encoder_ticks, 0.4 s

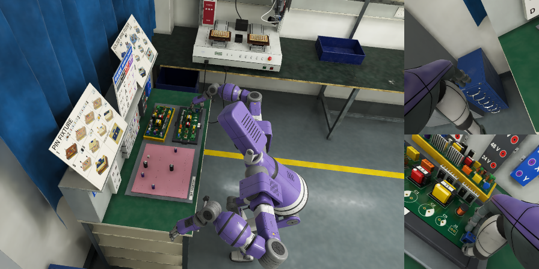R joints 119 99 -91 79 110 -50 -30, 437 -608 45, 2 -1 -100, 100 6 2, 21, tips 14 29 124, 23 65 125, 6 65 126, -10 41 62. L joints 78 104 -23 129 -96 75 -131, 420 380 197, 0 0 -100, -97 -26 0, 96, tips 15 12 123, 21 -106 124, 4 -106 125, -13 -107 122. Torso joints 300. Base. Camera 373 950 1480, 1 -68 -73, -100 -7 6
3399,3169,1018,2952,3295,1484,1704,21,14,29,124,23,65,125,6,65,126,-10,41,62,2930,3232,1792,3512,957,2896,560,96,15,12,123,21,-106,124,4,-106,125,-13,-107,122,300,0,0,2048

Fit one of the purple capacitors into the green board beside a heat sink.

3407,3173,1055,2955,3274,1443,1722,21,15,28,125,23,64,125,6,65,126,-10,40,66,2930,3232,1792,3511,957,2896,560,96,15,12,123,21,-106,124,4,-106,125,-13,-107,122,300,0,0,2048
